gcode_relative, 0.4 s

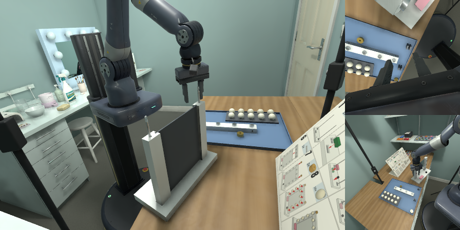R 439 86 217, -9 9 -99, -51 -86 -4, 47. Base. Camera 843 -413 454, -66 62 -43, 72 68 -12

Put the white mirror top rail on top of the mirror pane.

G91 G1 X-0.2 Y47.6 Z-35.9 A-1.3 B0.1 C15.8 S46.9
